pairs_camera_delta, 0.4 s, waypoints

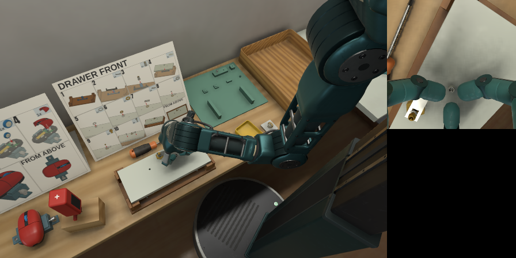R -58 83 841, -4 51 86, 50 75 -43, 17, tips 0 -16 136, 14 8 136, -15 8 137. Base. Camera 831, 3 -53 -85

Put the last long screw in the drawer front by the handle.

position x=+21 y=-62 z=+3 rotation rx=+2.3 ry=+2.7 rz=+22.7 grip=+1 thumb thumb_x=+0 thumb_y=-1 thumb_z=+1 index index_x=+1 index_y=+0 index_z=+0 middle middle_x=+0 middle_y=+0 middle_z=+0 | base forward=+0 left=+0 turn_left=+0.0
